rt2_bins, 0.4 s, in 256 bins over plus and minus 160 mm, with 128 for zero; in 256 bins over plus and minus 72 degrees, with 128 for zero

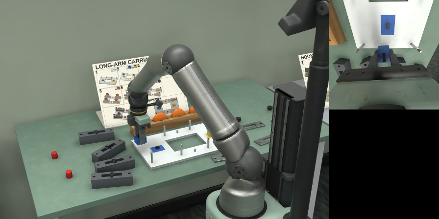R 212 -482 72, 1 0 -100, -8 100 0, 29. Base. Camera 704 950 959, -35 -82 -45, -92 40 -3

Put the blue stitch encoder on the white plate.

0 78 137 113 128 128 121 255 128 128 128
